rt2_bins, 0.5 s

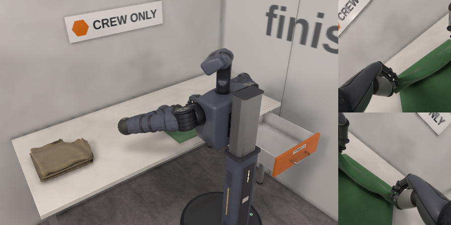R 452 -110 873, 40 2 -92, 91 4 40, 0, tips 18 46 121, 22 59 126, 4 54 124, -12 49 122, -27 51 109. L 458 106 875, 40 0 -92, -92 1 -40, 0, tips 19 -48 121, 21 -62 127, 3 -52 124, -13 -50 122, -28 -52 109. Base. Camera -920 952 1877, 72 -46 -51, -56 -83 -4

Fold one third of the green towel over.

0 133 128 128 128 128 128 255 128 128 128 128 128 128 128 128 128 128 128 128 128 128 128 133 128 128 128 128 128 255 128 128 128 128 128 128 128 128 128 128 128 128 128 128 128 125 128 128
